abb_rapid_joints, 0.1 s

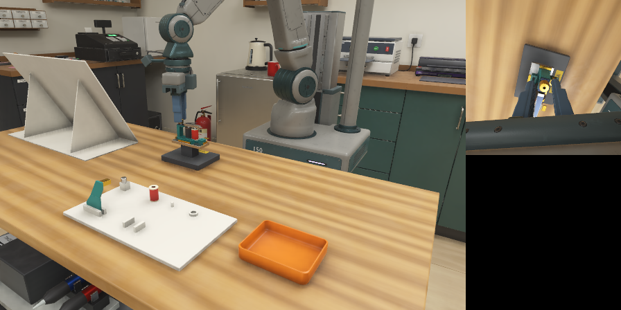R joints 29 11 2 120 -1 49 -137, 414 -182 123, -1 0 -100, -94 -35 1, 23. Torso joints 453. Base. Camera 1090 413 353, -79 -50 -36, -54 84 1
MoveAbsJ [28.8,11.2,1.9,120.1,-0.7,49.0,-137.1], vmax, fine, tool0;
g_MoveTo 22.5;
Set_torso [453.0];
Set_base [0.0,0.0,0.0];

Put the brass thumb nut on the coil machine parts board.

MoveAbsJ [27.4,11.1,0.2,120.2,-0.2,49.0,-125.2], vmax, fine, tool0;
Set_base [-0.1,0.0,0.0];
